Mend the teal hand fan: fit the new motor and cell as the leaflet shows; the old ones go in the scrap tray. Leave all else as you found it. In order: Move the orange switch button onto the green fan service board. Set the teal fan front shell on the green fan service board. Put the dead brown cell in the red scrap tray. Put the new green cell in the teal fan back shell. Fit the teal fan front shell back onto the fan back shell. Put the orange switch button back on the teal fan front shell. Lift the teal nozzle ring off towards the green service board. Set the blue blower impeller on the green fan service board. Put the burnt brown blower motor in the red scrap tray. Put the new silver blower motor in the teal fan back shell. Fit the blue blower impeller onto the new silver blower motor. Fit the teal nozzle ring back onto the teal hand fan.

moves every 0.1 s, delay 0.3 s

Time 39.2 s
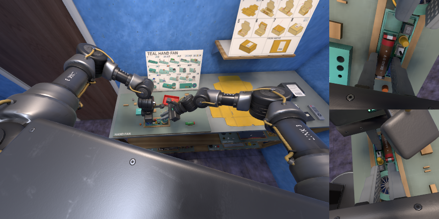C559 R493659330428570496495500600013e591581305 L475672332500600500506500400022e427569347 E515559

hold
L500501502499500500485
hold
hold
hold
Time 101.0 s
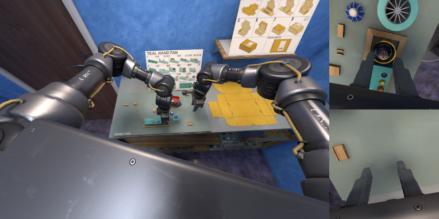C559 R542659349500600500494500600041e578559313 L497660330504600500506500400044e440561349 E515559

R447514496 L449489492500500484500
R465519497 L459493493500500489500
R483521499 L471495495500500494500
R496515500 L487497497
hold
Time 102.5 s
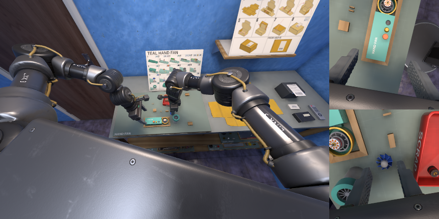C559 R512667347500600500494500600041e552569312 L470648326534594502506500400080e389561335 E515559

hold
R501501500
R501500500
R501500500500500500485
hold
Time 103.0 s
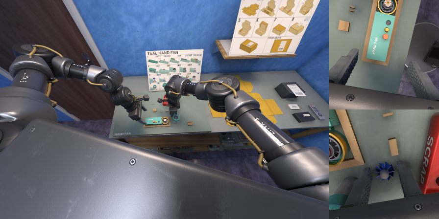C559 R512675347500600500494500600041e549574310 L470648326534594502506500400080e389561335 E515559

hold
R500500500
hold
hold
R500497500
R499493499
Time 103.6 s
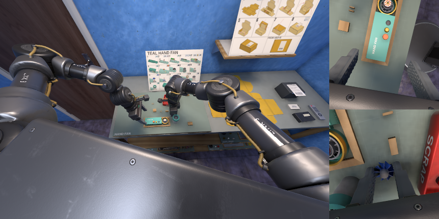C559 R512675347500600500494500600030e549574310 L470648326534594502506500400080e389561335 E515559

R498482497
R495471492e510476507
R488465484
R481467475
R477475469500500500500
R476484469
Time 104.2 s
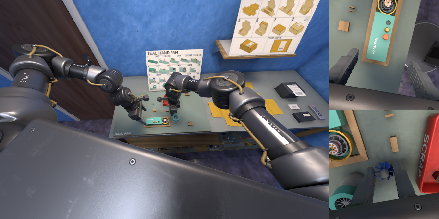C559 R510667345500600500494500600030e553566313 L470648326534594502506500400080e389561335 E515559

R481496476
R488505485
R496506493
R499503498
hold
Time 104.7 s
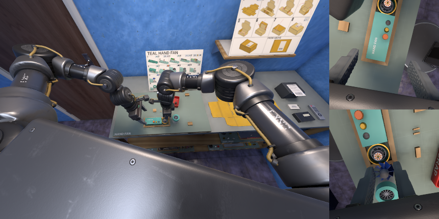C559 R500658332500600500494500600030e551564313 L470648326534594502506500400080e389561335 E515559

hold
hold
R500511500
R500521500 L500500500
R500522500
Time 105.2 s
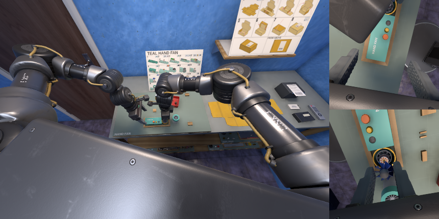C559 R499660330500600500494500600030e551564313 L470648326534594502506500400080e389561335 E515559

R500515500
R501508500
hold
hold
hold
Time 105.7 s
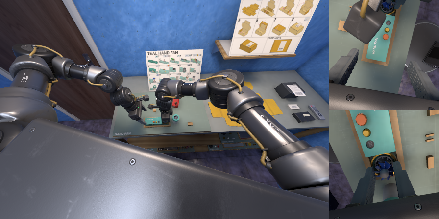C559 R499668330500600500494500600030e549570311 L470648326534594502506500400080e389561335 E515559

R500501499500500500511
hold
hold
hold
hold
hold
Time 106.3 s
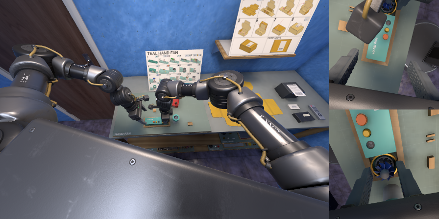C559 R499668330500600500494500600041e549570311 L470648326534594502506500400080e389561335 E515559

R501488500
R502476500500500500515
R511469501e515475507
R522471501
R536478503
R542487503
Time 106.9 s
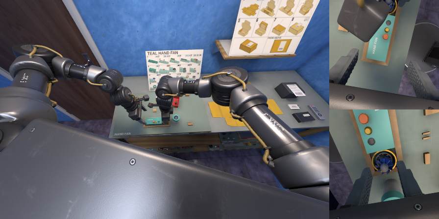C559 R501660330500600500494500600051e553564313 L470648326534594502506500400080e389561335 E515559

R536499502
R522507501
R509507500
hold
hold
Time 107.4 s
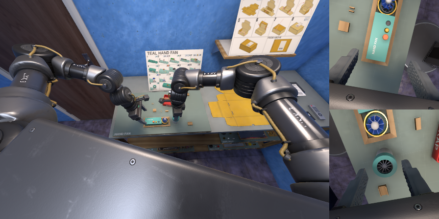C559 R516655332500600500494500600056e568560314 L469648326534594502506500400080e388561335 E515559

hold
hold
R500506500
R499512500
R499516499
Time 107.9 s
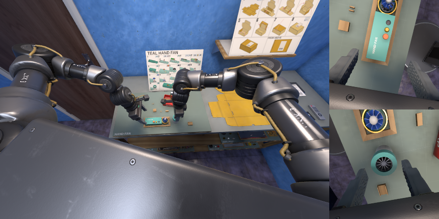C559 R518656332500600500494500600056e569560314 L470648326534594502506500400080e389561335 E515559

R500515500500499500500
R501512500
R501508500
R500505499
hold
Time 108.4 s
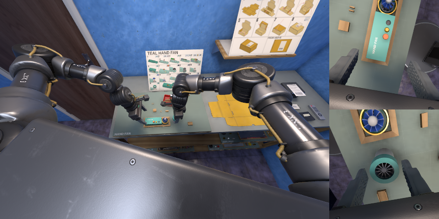C559 R517663332500600500494500600056e568565313 L470648326534594502506500400080e389561335 E515559

hold
R500500500500500500478
hold
hold
hold
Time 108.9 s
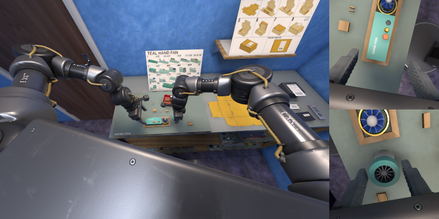C559 R517664331500600500493500600056e568566313 L470648326534594502506500400080e389561335 E515559

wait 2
R500497500
R500493500
R497481500
R492470499
R483464499
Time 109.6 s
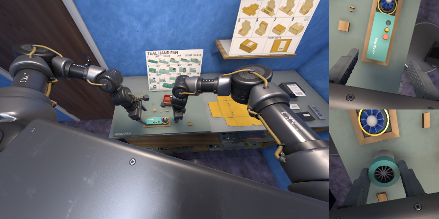C559 R517663332500600500493500600045e568565313 L470648326534594502506500400080e389561335 E515559

R473465498e476475504
R464475498
R462487498
R472502498
R485508499
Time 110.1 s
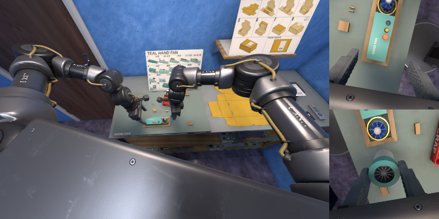C559 R509649331500600500493500600045e560555315 L469648326534594502506500400080e389561335 E515559

R496508499500500500500
hold
hold
R500500500
hold
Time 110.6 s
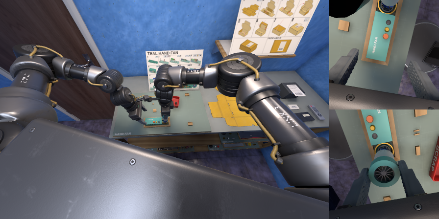C559 R499650330500600500493500600045e552557314 L470648326534594502506500400080e389561335 E515559

R500502500
R500504500
R500512500
R499524500
R500528499
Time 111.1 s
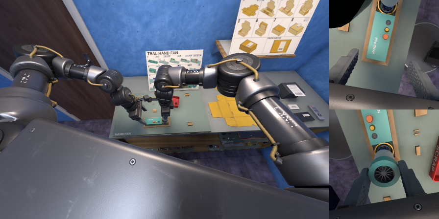C559 R499650330500600500493500600045e552557314 L470648326534594502506500400080e389561335 E515559

R500521500
R500512500
hold
hold
hold
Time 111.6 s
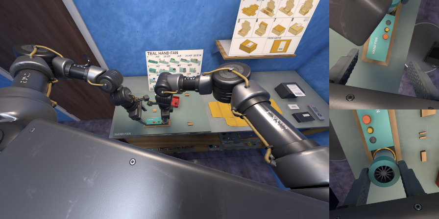C559 R499661331500600500493500600045e550565312 L470648326534594502506500400080e389561335 E515559

R501503500
R501506500
R501508500
R500507500
hold
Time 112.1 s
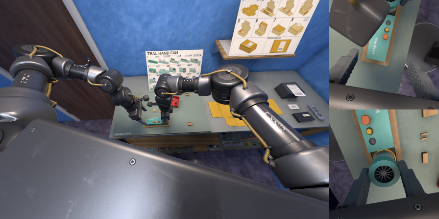C559 R499662330500600500493500600045e550566312 L470648326534594502506500400080e389561335 E515559

hold
hold
R500503500
hold
R500503499500500500510
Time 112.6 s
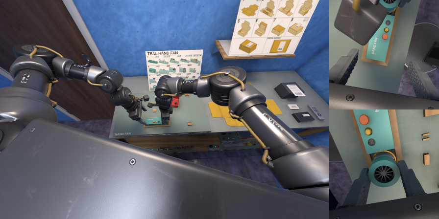C559 R499664331500600500493500600045e549567312 L470648326534594502506500400080e389561336 E515559

R500503499500500500507
hold
hold
R501495500
R501486500
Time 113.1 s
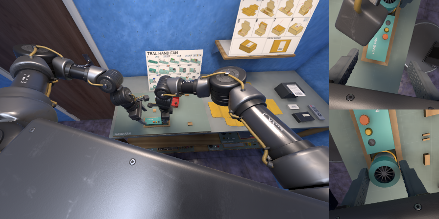C559 R499664330500600500493500600055e549567312 L470648326534594502506500400080e389561335 E515559

R501483500
R500488500
R500495500
hold
hold
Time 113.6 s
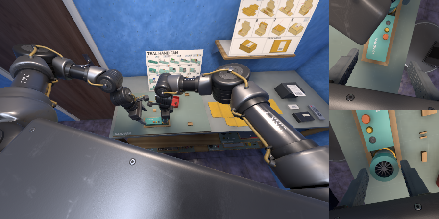C559 R499659331500600500493500600052e551564313 L470648326534594502506500400080e389561335 E515559

R500500500500500500480
hold
hold
hold
hold
hold
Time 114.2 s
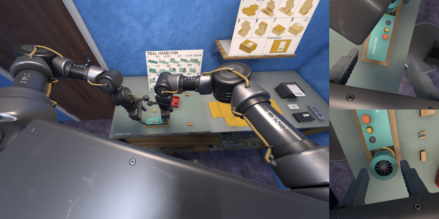C559 R499659331500600500493500600037e551564313 L470648326534594502506500400080e389561335 E515559

R500501499
R500504499
R500508500
R501510500
R501512500
R501516500
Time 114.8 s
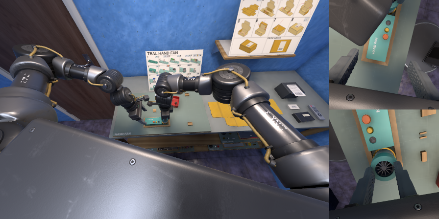C559 R499660331500600500493500600032e550565313 L470648326534594502506500400080e389561335 E515559

R501517501
hold
R500501503
hold
R500502502
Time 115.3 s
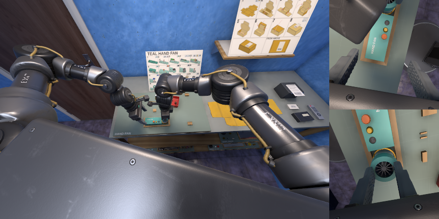C559 R499661332500600500493500600032e550565314 L469648327534594502506500400080e389561337 E515559

hold
hold
hold
hold
R500499500 L500498501
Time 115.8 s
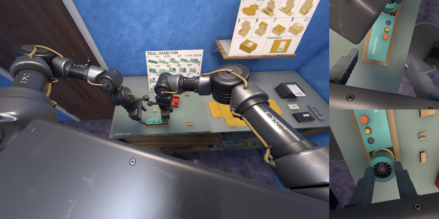C559 R499660331500600500494500600032e550565313 L470648326534594502506500400080e389561336 E515559

R500496499 L500495500
hold
hold
hold
hold
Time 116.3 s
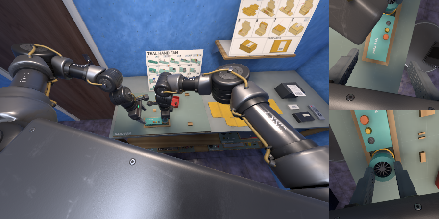C559 R499659331500600500493500600032e550564313 L469647326534594502506500400080e389560335 E515559

hold
hold
R500498500
R501495500500500500524
R504484499
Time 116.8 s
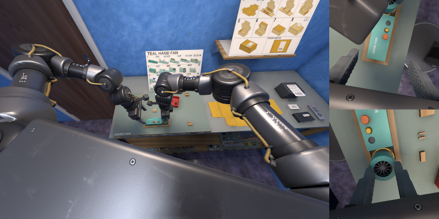C559 R499659331500600500493500600032e550564313 L470647326534594502506500400080e389560335 E515559

R510472498500500500540
R523465497500500500540e529472505
R535467496500501500530e538466504
R536475495e536470502
R527486496e526483500
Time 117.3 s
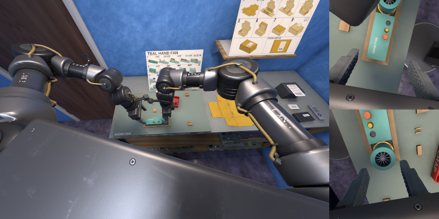C559 R503650330500600500493500600065e557557314 L470647326534594502506500400080e389560335 E515559

R514494497 L500499500
R504498499
hold
hold
hold
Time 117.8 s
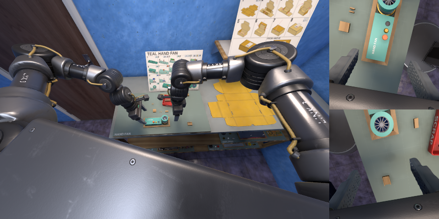C559 R514643329500600500494500600080e568550315 L469647326534594502506500400080e389560335 E515559

hold
hold
hold
hold
hold
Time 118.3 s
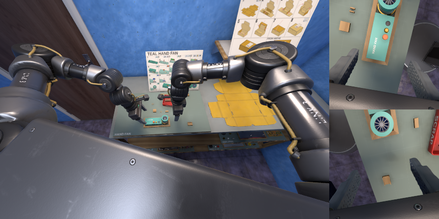C559 R514643329500600500494500600080e568549315 L469647326534594502506500400080e389560335 E515559

hold
hold
hold
hold
hold
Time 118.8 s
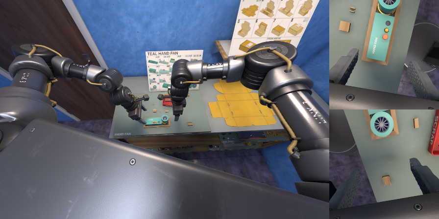C559 R514643329500600500494500600080e568550315 L469647326534594502506500400080e389560335 E515559

hold
hold
hold
hold
